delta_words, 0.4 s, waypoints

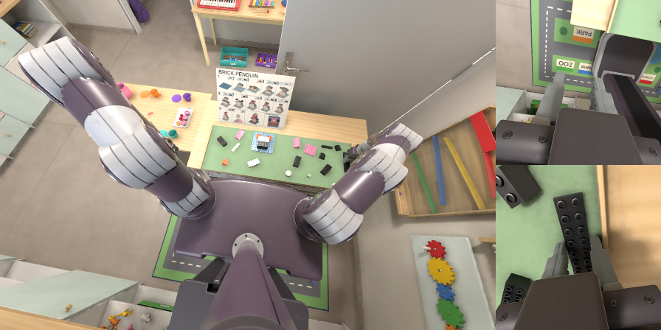R 568 864 358, -1 100 0, 99 1 -15, 31. L -336 686 293, 0 100 0, 99 0 -17, 36. Base. Camera 895, 0 93 36, 100 0 0

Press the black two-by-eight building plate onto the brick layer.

R down 4 tipaway 0 L right 0 tipaway 0 B500499500
